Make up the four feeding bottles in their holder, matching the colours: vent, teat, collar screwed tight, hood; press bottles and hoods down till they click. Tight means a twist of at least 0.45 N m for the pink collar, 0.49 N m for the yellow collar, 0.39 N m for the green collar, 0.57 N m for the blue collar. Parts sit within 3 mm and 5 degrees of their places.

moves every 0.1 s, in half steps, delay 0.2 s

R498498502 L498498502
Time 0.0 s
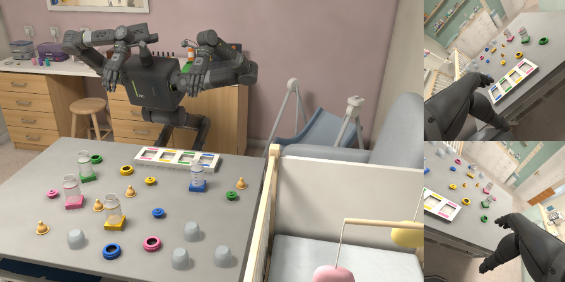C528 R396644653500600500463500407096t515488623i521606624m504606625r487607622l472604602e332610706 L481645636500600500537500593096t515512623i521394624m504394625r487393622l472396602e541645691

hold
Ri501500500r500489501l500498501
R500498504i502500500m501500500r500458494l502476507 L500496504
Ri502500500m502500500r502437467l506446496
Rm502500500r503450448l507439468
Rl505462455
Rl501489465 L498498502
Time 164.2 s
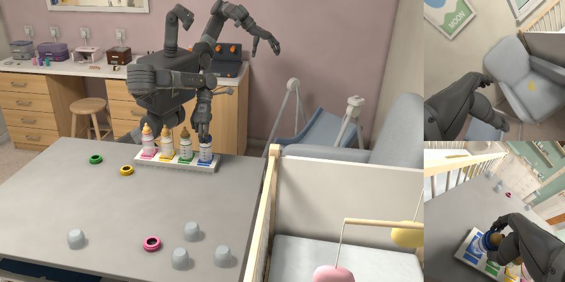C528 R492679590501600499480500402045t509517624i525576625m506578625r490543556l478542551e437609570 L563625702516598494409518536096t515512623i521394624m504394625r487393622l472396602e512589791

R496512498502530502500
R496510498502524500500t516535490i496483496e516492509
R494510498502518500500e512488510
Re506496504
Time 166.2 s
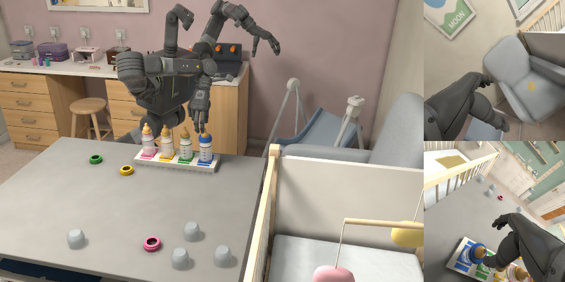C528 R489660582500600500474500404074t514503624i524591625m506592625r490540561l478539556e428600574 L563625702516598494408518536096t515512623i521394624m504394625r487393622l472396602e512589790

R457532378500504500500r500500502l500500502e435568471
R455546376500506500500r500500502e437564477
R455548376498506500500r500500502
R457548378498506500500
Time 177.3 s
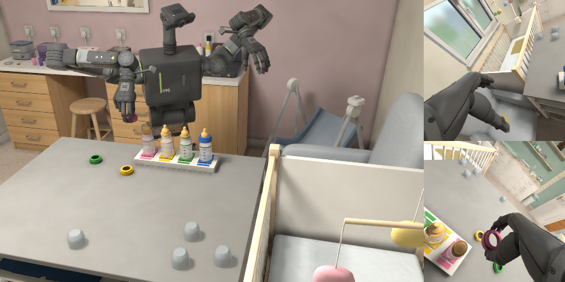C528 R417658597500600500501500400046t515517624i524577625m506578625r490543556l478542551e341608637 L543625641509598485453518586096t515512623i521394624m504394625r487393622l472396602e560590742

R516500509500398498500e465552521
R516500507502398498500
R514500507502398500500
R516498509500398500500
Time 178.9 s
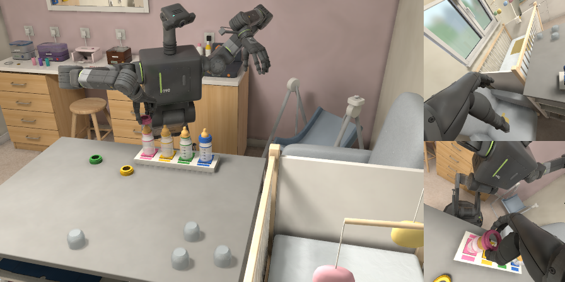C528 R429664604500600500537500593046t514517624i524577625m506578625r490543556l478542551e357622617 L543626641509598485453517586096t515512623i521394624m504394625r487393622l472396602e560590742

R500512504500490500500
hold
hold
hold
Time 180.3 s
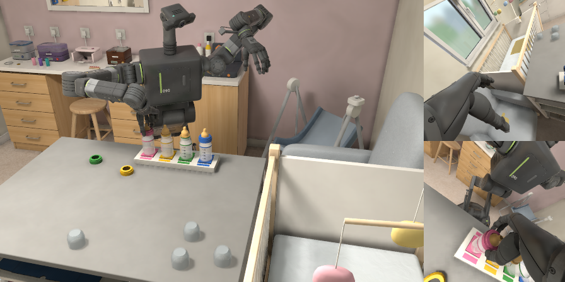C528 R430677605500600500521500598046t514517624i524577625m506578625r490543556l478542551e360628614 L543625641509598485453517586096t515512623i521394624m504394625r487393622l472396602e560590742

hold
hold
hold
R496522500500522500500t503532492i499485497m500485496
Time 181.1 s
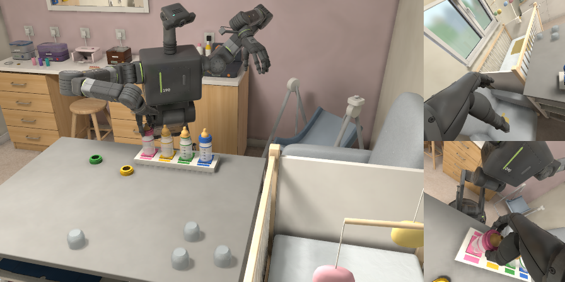C528 R430678605501600499542501591046t513516624i524576625m506577624r490543556l478542551e357628616 L543625642509598485453518586096t515512623i521394624m504394625r487393622l472396602e560589742

R494526500502614500500e419508563
R496526500502612500500e430508559
R496526500502608500500e444498558
R496526500502602500500e462488547
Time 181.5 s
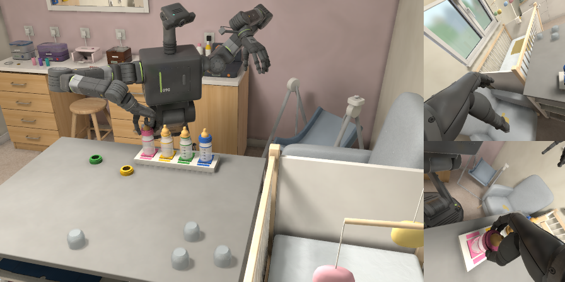C528 R430678605500600499593500537045t513517624i525576625m506578624r490543556l478542551e342628626 L543625642509598485453518586096t515512623i521394624m504394625r487393622l472396602e560589742

R496526500502592500500e475490533
R496526500504586502500
R496526502504584502500
R496526502504584502500e508500488
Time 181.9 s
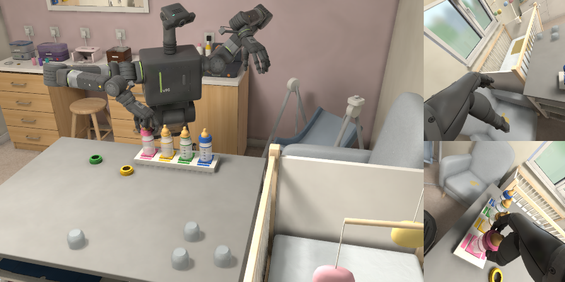C528 R430678605500600499595499470045t513517624i525576625m506578624r490543556l478542551e333626636 L543625642509598485453518586096t515512623i521394624m504394625r487393622l472396602e560589742

R494526502502588500500
R494526502504592500500
R494526502504596502500
R496526500504606502500e591454434
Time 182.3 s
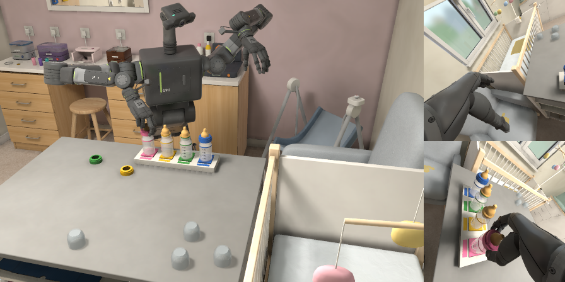C528 R430678605501600499563499422045t513517624i525577625m506579624r490543556l478542551e335624635 L543625642509598485453518586096t515512623i521394624m504394625r487393622l472396602e560589742

R496526500504612502500e613450430
R494524500504614502500e623458437
R494524502504614502500e620472445
R494524500504616502500e616478457
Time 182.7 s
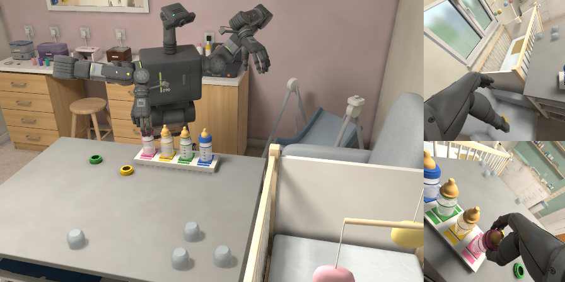C528 R430678605501600500495500400046t513517624i525577625m506579624r490543556l478542551e351615624 L543625642509598485453518586096t515512623i521394624m504394625r487393622l472396602e560589742

R494524502504616502500e607462476
R494524502504616502500e602452494
R494522502502610502500e584462499
R494522500502590502500e560482498
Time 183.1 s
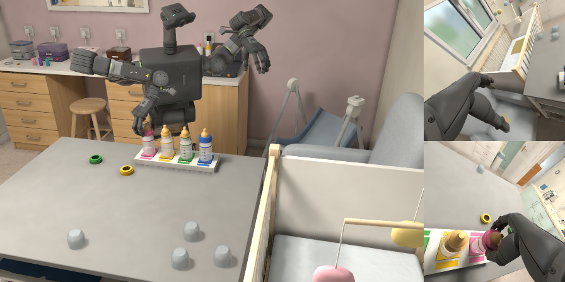C528 R430678605501600499425501434046t514517624i525577625m506578624r490543556l478542551e372607617 L543625642509598485453518586096t515512623i521394624m504394625r487393622l472396602e560589742

R494522500504566500500e542488500
R494522502504536500500e526492501
R496522502502514500500
hold
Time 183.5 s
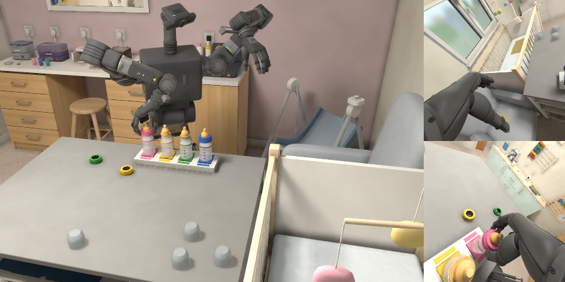C528 R430678605501600499401501484046t514517624i525577625m506578624r490543556l478542551e385600618 L543625642509598485453518586096t515512623i521394624m504394625r487393622l472396602e560589742

hold
R496516500t502524495i498488498m500489498
R498510500504496500500t501507500i499497500m500497500
R498508500502478500500t500499500i500501500m500501500
R498506500502454500500t500499500i500501500
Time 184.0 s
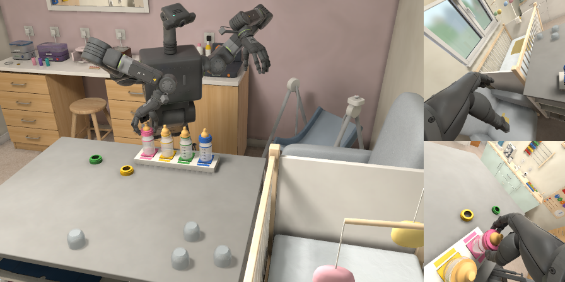C528 R430678605501600499401501486046t514516624i525577625m506578624r490543556l478542551e386598619 L543625642509598485453518586096t515512623i521394624m504394625r487393622l472396602e560589742

R498504500500424500500t500499500i501502500m500502500
R498498502500402500500t499499500i500502500m500503500
R498494504500392500500t499494500i500505500m500506500r500499502l500499501e431496519
R498492502500390500500m500505501r500498504l500499503
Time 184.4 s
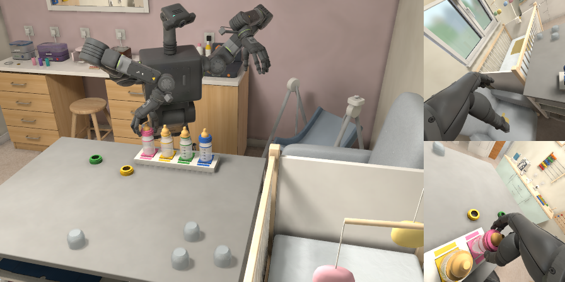C528 R430679604501600501410501457051t515513624i525578625m506580624r490543556l478542551e383598619 L543626641509598485453517586096t515512623i521394624m504394625r487393622l472396602e560589742

R498494502498388500500t500497500i499503500m500502501r500497505l500499504e397516530
R498496502498386500500r500499506l501498506
R498496502500386500500t501501500r500500503
R496494500500390500500r500500502l501500502e378564549
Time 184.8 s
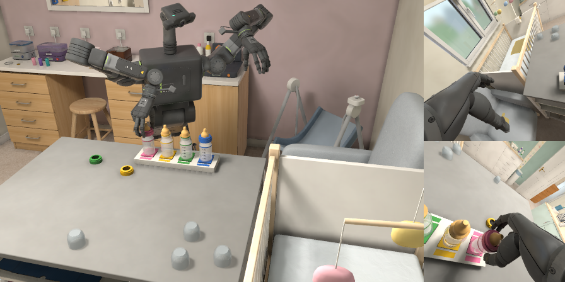C528 R430678605500600501465501406061t514508624i524583625m506585625r490541559l478541553e366599624 L543625641509598485453518586096t515512623i521394624m504394625r487393622l472396602e560589742

R496496500500398498500r500500502l500500502
R498496500500404498500
R500496498500410500500r500500502e441546536
R500496498500414500500r500500502
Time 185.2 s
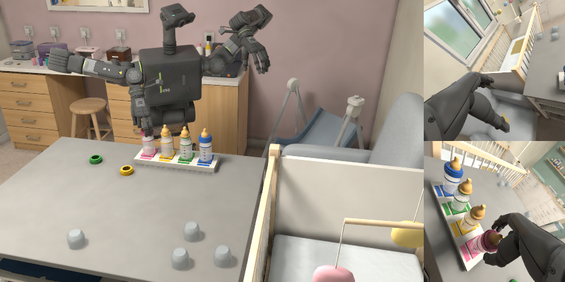C528 R430677605499600500540501409060t515509624i524583625m506584625r490540563l478540558e343611633 L543625641509598485453518586096t515512623i521394624m504394625r487393622l472396602e560589742

R500496498500414500500l501500501e474550507
R500498498500416500500e486562489
R498500498500414500500e499560478
R498500500500410500500e513552467
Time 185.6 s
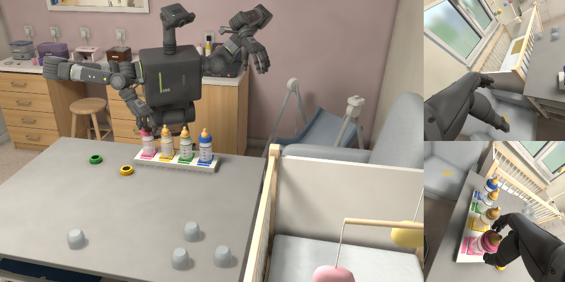C528 R430676605499600500586501449060t515509624i524583625m506584625r490540566l478539559e334621637 L543625641509598485453518586096t515512623i521394624m504394625r487393622l472396602e560589742

R498500500500400500500
R500500500500392500500
R502496500500384498500
R502500502500386500500
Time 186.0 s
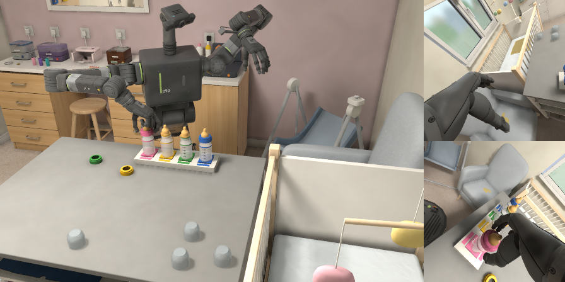C528 R429677605499600500600501509060t515509624i524583625m506584625r490541566l479539560e336631631 L542626641509598485453517586096t515512623i521394624m504394625r487393622l472396602e560590742

R502500502500386500500e583502439
R502500500500394500500
R502498500500414500500e570492461
R500500502500438502500e549486476
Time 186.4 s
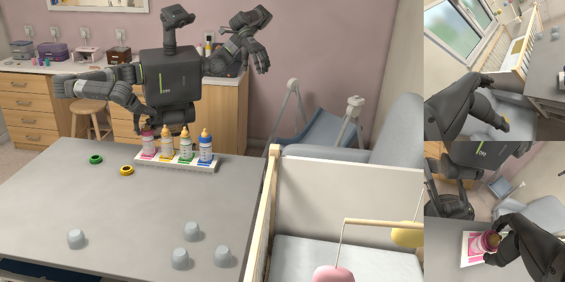C528 R430676605500600500562501578060t515509624i524583625m506584625r490541566l479539560e350632619 L543625641509598485453518586096t515512623i521394624m504394625r487393622l472396602e560590742

R498498502498468500500
hold
hold
hold
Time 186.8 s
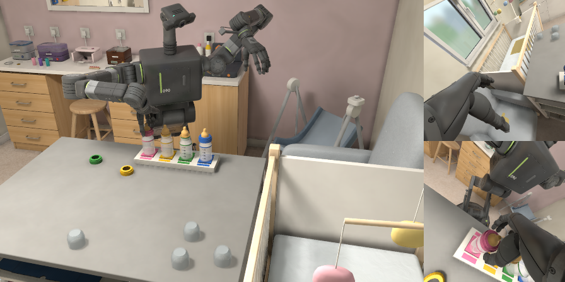C528 R430676605500600500521500598060t515509624i524583625m506584625r490541566l479539560e361631614 L543626641509598485453517586096t515512623i521394624m504394625r487393622l472396602e560589742

R500500500502500502500t500502500i500498500m500499500
R500502500t500506500i500494500m500495500
hold
R498502502t500505500i500495500m500495500
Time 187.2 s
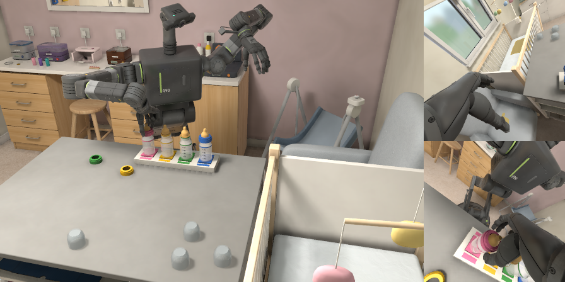C528 R430676605500600500521500598059t515509624i524583625m506584625r490541566l479539560e361631613 L543625641509598485453517586096t515512623i521394624m504394625r487393622l472396602e560589742

R498504502t500504500i500501500m500495500
Rt500501500i500500501m501500500
R498506500t501513499i499494500m500495499r500500498l500500499
R498506500t502525495i499487498m500489497r500500497l500500497
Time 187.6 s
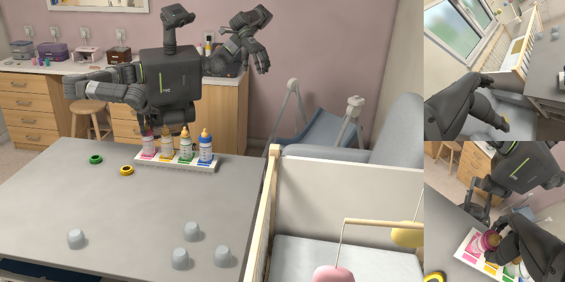C528 R430677605500600500520500598050t515514624i524579625m506579625r490541566l479539560e361631613 L543626641509598485453517586096t515512623i521394624m504394625r487393622l472396602e560589742

R498508502t503533492i499484497m499484496
R498510502500504500500r500500497l501500497
R496518500500522500500t502533491i498483497m500484496r500500497
R496524500500546502500l501501498e465508517
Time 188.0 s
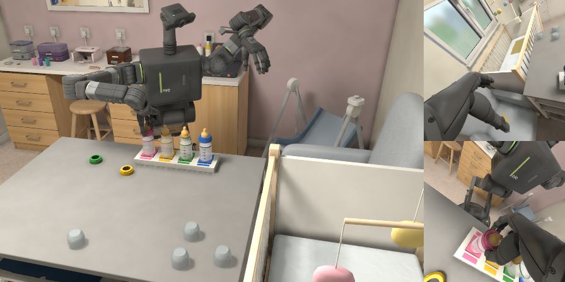C528 R430678605500600500520500598046t515517624i524578625m506578625r490540564l479540557e361631613 L543626641509598485453517586096t515512623i521394624m504394625r487393622l472396602e560589742

R494526500500576502500r500500497l500500498e439506534
R494524500500600500500e420508549
R494524498502612500500r500501497l500500498e414508559
R496526498502614500500e419506563
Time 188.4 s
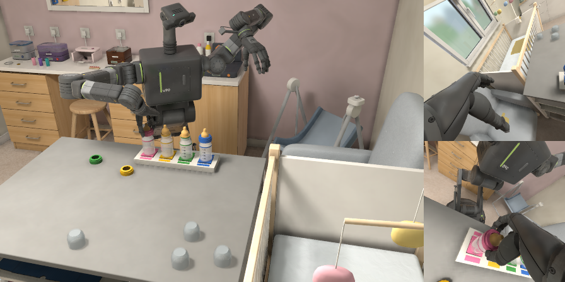C528 R430678605499600500548501588046t513517624i524577625m506578624r490540560l479540555e354631617 L543625642509598485453518586096t515512623i521394624m504394625r487393622l472396602e560589742

R496526498502610500500
R496524500502606500500r499501498l500501498
R496526500502600500500
R496526500502594502500
